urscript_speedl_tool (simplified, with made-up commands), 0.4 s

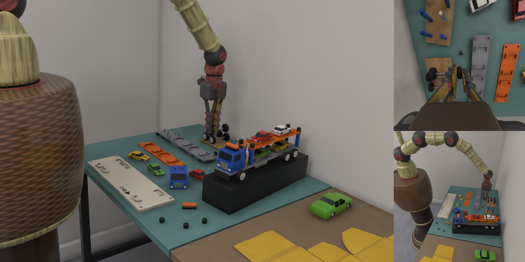R 76 479 1419, 0 100 0, -80 1 -60, 11. Base. Camera 573, 1 33 94, 100 -4 0

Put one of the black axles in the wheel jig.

speedl(in_tool([-0.041, 0.266, -0.008, 0.00, 0.01, 0.02]), a=5)
rq_move(255)
set_base([0.000, 0.000, 0.000])
